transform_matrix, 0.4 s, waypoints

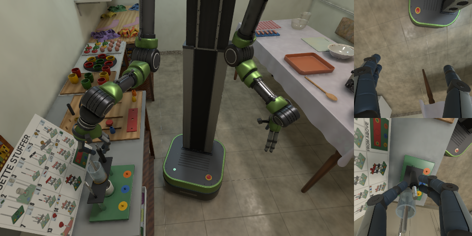R 561 -303 203, -4 -1 -100, -63 78 2, 21, tips 0 -20 145, 12 19 147, -12 18 146. L 170 390 24, 0 0 -100, -100 0 0, 126, tips 0 75 145, 12 -74 147, -12 -74 147. Base. Camera 906 117 809, -68 -20 -70, -26 96 -2
right matrix: -0.779 -0.626 -0.040 0.561 -0.626 0.779 -0.010 -0.303 0.037 0.017 -0.999 0.203; gripper: 0.021; thumb: 0.000 -0.020 0.145; index: 0.012 0.019 0.147; middle: -0.012 0.018 0.146
left matrix: 0.003 -1.000 0.001 0.170 -1.000 -0.003 -0.002 0.390 0.002 -0.001 -1.000 0.024; gripper: 0.126; thumb: 0.000 0.075 0.145; index: 0.012 -0.074 0.147; middle: -0.012 -0.074 0.147
base: 0.000 0.000 0.000

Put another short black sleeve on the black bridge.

right matrix: -0.795 -0.606 -0.039 0.550 -0.606 0.796 -0.009 -0.318 0.037 0.016 -0.999 0.268; gripper: 0.032; thumb: 0.000 -0.025 0.145; index: 0.012 0.024 0.147; middle: -0.012 0.024 0.146
